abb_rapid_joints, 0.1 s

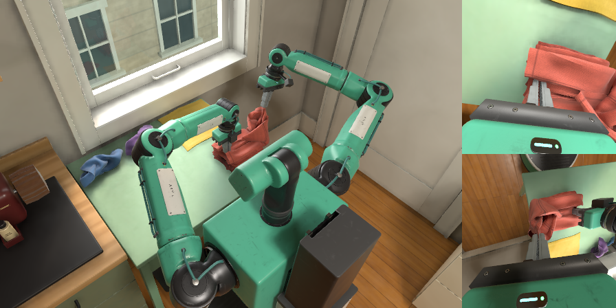R joints 118 75 -105 102 114 -93 28, 516 -434 971, 0 28 -96, 1 96 28, 2. L joints 106 -17 -110 69 -66 74 79, 518 -237 838, -1 0 -100, -2 -100 0, 4. Torso joints 489. Base. Camera -249 412 1912, 51 -44 -74, -65 -76 1
T_ROB_R: MoveAbsJ [118.2,75.2,-104.9,101.7,113.6,-93.4,28.5], vmax, fine, tool0;
T_ROB_R: g_MoveTo 2.1;
T_ROB_L: MoveAbsJ [105.5,-17.1,-109.6,68.8,-66.4,73.8,79.0], vmax, fine, tool0;
T_ROB_L: g_MoveTo 4.4;
Set_torso [489.3];
Set_base [0.0,0.0,0.0];

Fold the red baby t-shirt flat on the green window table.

T_ROB_R: MoveAbsJ [118.2,75.4,-104.8,101.3,113.6,-93.7,28.0], vmax, fine, tool0;
T_ROB_R: g_MoveTo 5.0;
T_ROB_L: MoveAbsJ [105.9,-17.0,-109.2,68.9,-66.2,74.0,78.9], vmax, fine, tool0;
T_ROB_L: g_MoveTo 0.0;
